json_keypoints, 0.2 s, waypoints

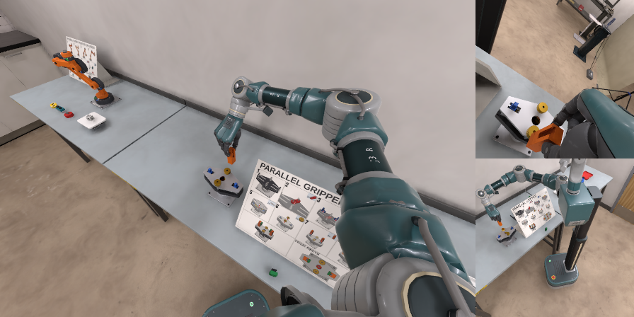R 562 -171 1021, 0 1 -100, -53 85 1, 9, tips 15 29 124, 15 62 125, 7 45 63, -10 43 56, -22 42 51. Base. Camera 127 -32 1517, 60 -23 -76, -36 -93 0
{"arm": {"points": [562.7, -172.1, 1140.7, 569.8, -183.3, 1020.5, 554.6, -158.9, 1020.8], "thumb": [15.2, 29.4, 123.9], "index": [15.4, 61.6, 125.5], "middle": [6.8, 44.6, 63.2], "ring": [-10.5, 42.8, 56.2], "little": [-22.1, 42.0, 50.9]}, "base": [0.0, 0.0, 0.000]}

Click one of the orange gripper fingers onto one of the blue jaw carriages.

{"arm": {"points": [572.8, -120.6, 1142.0, 578.5, -128.3, 1022.0, 567.7, -111.5, 1022.0], "thumb": [18.9, 62.1, 109.9], "index": [22.3, 28.7, 109.4], "middle": [6.8, 44.7, 63.1], "ring": [-10.6, 43.0, 56.1], "little": [-21.7, 42.1, 50.9]}}
